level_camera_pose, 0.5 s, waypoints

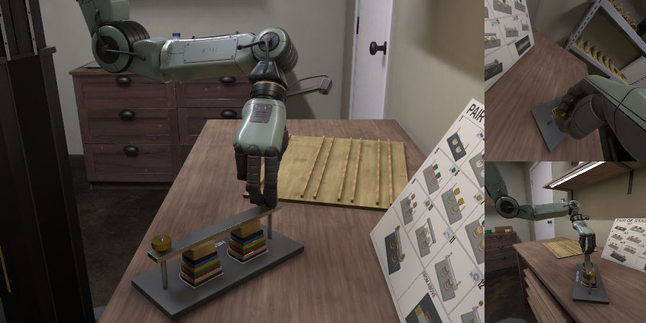R 39 348 764, 0 100 0, -31 0 -95, 16, tips 14 38 148, 31 75 150, 7 72 149, -14 51 68. Base. Camera 452, -1 35 94, 100 2 0
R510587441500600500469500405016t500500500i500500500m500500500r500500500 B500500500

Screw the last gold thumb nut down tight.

R510587441500600500450500414001t513526491i497486495m500489495
